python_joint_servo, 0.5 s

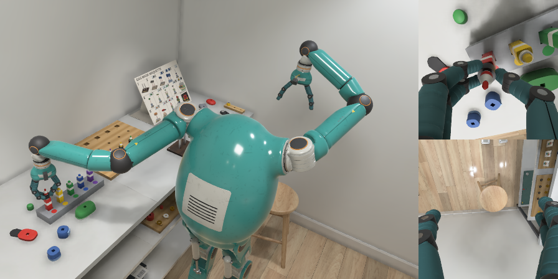R joints 115 51 -52 99 119 -115 -6, 362 -90 1233, 0 0 -100, 0 100 0, 126, tips 0 -75 146, 12 74 147, -12 74 147. L joints -64 17 86 65 -110 93 -135, -446 589 895, -3 4 -100, 91 -41 -4, 14, tips 0 16 145, 12 -15 146, -12 -15 146. Torso joints 475. Base. Camera -1047 -434 1896, 74 39 -55, 52 -85 9
right.servo_j([2.014, 0.896, -0.902, 1.727, 2.074, -2.013, -0.100])
right.gripper.move(0.126)
right.move_thumb(0.000, -0.075, 0.146)
right.move_index(0.012, 0.074, 0.147)
right.move_middle(-0.012, 0.074, 0.147)
left.servo_j([-1.118, 0.302, 1.496, 1.127, -1.915, 1.616, -2.353])
left.gripper.move(0.014)
left.move_thumb(0.000, 0.016, 0.145)
left.move_index(0.012, -0.015, 0.146)
left.move_middle(-0.012, -0.015, 0.146)
torso.move(0.475)
base.move(0.000, 0.000, 0.000)

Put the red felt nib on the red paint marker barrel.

right.servo_j([2.021, 0.896, -0.900, 1.726, 2.077, -2.015, -0.097])
left.servo_j([-1.077, 0.327, 1.571, 1.077, -1.976, 1.682, -2.172])
left.gripper.move(0.020)
left.move_thumb(0.000, 0.020, 0.145)
left.move_index(0.012, -0.019, 0.146)
left.move_middle(-0.012, -0.019, 0.146)
torso.move(0.474)
